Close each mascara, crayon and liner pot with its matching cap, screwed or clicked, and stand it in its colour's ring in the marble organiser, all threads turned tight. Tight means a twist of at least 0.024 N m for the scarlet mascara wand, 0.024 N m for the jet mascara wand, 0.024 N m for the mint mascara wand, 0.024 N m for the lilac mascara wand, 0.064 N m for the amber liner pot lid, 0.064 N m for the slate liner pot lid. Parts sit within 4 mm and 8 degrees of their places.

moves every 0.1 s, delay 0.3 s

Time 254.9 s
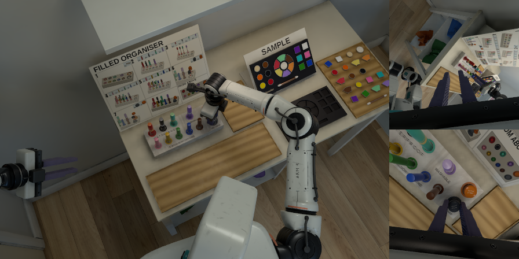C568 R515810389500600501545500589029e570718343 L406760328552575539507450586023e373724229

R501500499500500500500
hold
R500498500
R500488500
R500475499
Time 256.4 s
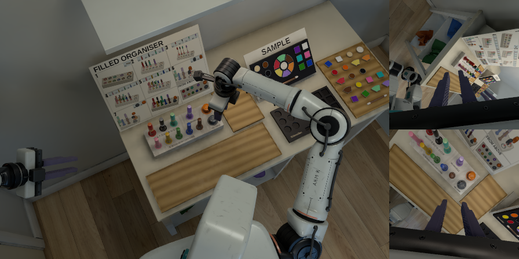C568 R522772376499600501546500589037e581692331 L406760329553576539507450586023e373724229

hold
hold
hold
hold
hold
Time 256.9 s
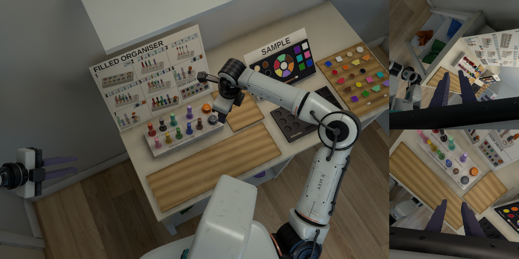C568 R524767372500600500546500589037e583687327 L406760329553576539507450586023e373724229

hold
hold
hold
hold
hold
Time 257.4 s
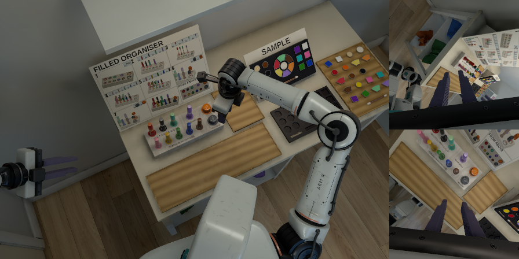C568 R524767372500600500546500589037e582687327 L406760329552576539507450586023e373724229

hold
hold
hold
hold
hold
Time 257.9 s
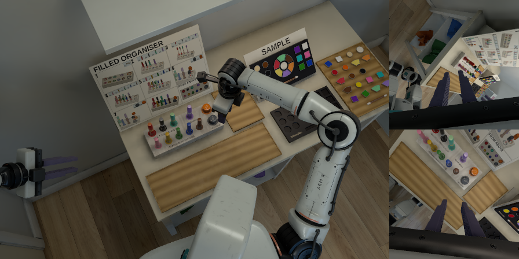C568 R524767372500600500546500589037e582687327 L406760329552576539507450586023e373724229

done
